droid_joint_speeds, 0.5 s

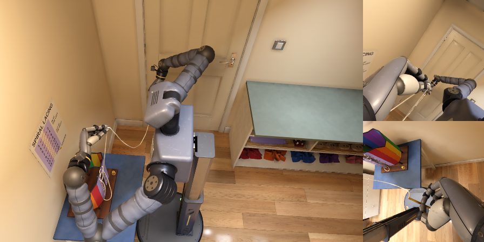R joints 59 132 -99 114 142 -62 -9, 143 -442 384, -31 79 -52, 79 -9 -61, 0, tips 18 38 107, 20 51 108, 7 44 65, -10 42 57, -22 41 52. L joints 51 26 -9 128 114 -69 63, 303 41 735, -66 -72 -20, -68 70 -23, 0, tips 14 -44 125, 21 -52 126, 4 -48 126, -13 -47 121, -27 -49 110. Torso joints 923. Base. Camera 46 649 1600, -4 -61 -79, -100 -3 7

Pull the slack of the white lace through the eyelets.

[-0.30, -0.60, 0.60, 0.37, -0.49, 0.53, 0.90, 1.00, 0.000, 0.000, 0.000, 0.000, 0.000, 0.000, 0.000, 0.000, 0.000, 0.000, 0.000, 0.000, 0.000, 0.000, 0.000, 0.34, 0.12, 0.36, -0.25, 0.36, 0.16, 0.45, 1.00, 0.000, 0.000, 0.000, 0.000, 0.000, 0.000, 0.000, 0.000, 0.000, 0.000, 0.000, 0.000, 0.000, 0.000, 0.000, 0.000, 0.000, 0.000, 0.000]
